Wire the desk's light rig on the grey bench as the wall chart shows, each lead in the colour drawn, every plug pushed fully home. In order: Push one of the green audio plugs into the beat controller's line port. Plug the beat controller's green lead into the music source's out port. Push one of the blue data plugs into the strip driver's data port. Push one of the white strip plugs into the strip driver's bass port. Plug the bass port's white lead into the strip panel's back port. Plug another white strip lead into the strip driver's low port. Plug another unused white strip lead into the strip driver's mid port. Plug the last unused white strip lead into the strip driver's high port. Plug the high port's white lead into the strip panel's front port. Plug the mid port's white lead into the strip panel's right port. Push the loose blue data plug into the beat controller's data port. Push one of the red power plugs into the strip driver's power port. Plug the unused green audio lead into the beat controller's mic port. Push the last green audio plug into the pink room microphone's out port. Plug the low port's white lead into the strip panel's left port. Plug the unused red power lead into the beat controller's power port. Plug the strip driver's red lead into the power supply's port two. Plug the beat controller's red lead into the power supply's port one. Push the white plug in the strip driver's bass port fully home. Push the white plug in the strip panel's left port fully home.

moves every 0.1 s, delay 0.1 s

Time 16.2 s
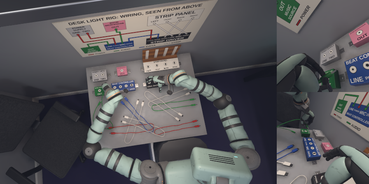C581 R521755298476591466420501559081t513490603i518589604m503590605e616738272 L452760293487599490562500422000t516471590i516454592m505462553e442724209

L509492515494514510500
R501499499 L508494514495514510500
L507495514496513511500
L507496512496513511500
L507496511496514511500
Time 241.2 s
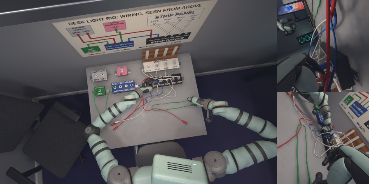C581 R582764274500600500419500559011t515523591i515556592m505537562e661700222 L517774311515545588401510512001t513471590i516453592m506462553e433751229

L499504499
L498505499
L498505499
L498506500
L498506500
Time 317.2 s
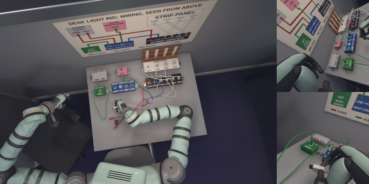C581 R465763268455588489477501597000t514529590i515546592m505538552e564737256 L406722270500600500455500411011t514477590i514443591m505464562e356691188

hold
R502498500
R501499499500500500500
hold
R501497500500499499500 L503499499
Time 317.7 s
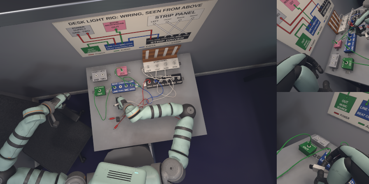C581 R467760271460591487470501595000t514529590i515546592m505538552e565733257 L406722270500600500455500411011t514477590i514443591m505464562e356691188

R506490508502494495500 L512502501500501500500
R511484517504489491500 L523506504500503500500
R514482521505487490500 L535510507500503500500
R514482521505486490500i502492496 L544514508500503500500
R515484522506486489500t501509496i502491495 L547516508501503500500
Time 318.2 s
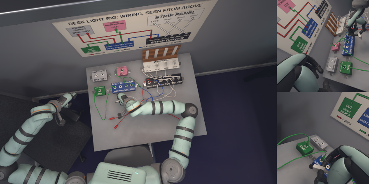C581 R471755277473595487457500590000t514529590i515547592m505538552e567726258 L415725272500600500452500412011t514477590i514443591m505464562e358692195

R515485521507486490500t501510495i502490494 L547516508501503500500
R515485521507486490500t501512494i501489493 L546516508500503500500
R515486522508486490500t502513493i502488491 L546517508
R515487521508487491500t502514492i502486490 L546518508501502499500e525504534
R516488521509487492500t503514492 L546518508501503499500e527506533
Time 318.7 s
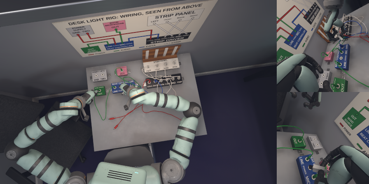C581 R479747290495600495434500575000t514529590i516546592m505538552e568719258 L440736278499600499448499415011t514477590i514443591m505464562e368694214

R516489521510486492500 L544519508501503500500
R517490521510486492500 L544521508501502500500
R517491521510486493500 L543522508501502499500
R517493521510486493500 L541525508501503499500
R517494521511487493500 L538529507
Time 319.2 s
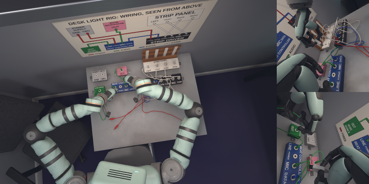C581 R489742303508599513417500555000t514529590i516546592m505538552e570718257 L464748283499600500444499417011t514477590i514443591m505464562e384699231

R517494520512487494500 L534531506500502500500
R518496520512486495500 L523527504501502500500
R518497520511486496500 L511521501501501499500
R517499520512486496500 L503511500
R516501520512486496500
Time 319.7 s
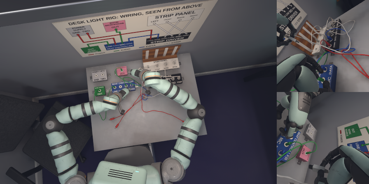C581 R499740316512593536405500532000t514529590i516546592m505538552e574721256 L480763286500600500441500419011t514477590i514443591m505464562e397709240

R516504519512487497500
R517506519513487498500
R517509519513486499500
R515513519513486499500t502512493i502488491
R514516518513486500500t502513493i502487491
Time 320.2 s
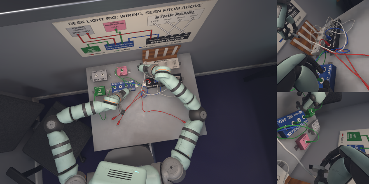C581 R508743328503581558400500506000t514529590i516546592m505538552e578728253 L480764286500600500441500419011t514477590i514443591m505464562e397710240

R513518516512487500500t502514492i502486490
R510518512509491500500
R506515507505495500500
R503507503t502511495i502489493
Rt501507497i500492496
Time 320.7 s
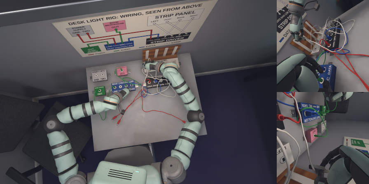C581 R514753337490570571401500486000t514529590i516546592m505538552e577738251 L480764286500600500441500419011t514477590i514443591m505464562e397710240

hold
hold
hold
hold
R498498498 L499499498
L498499498
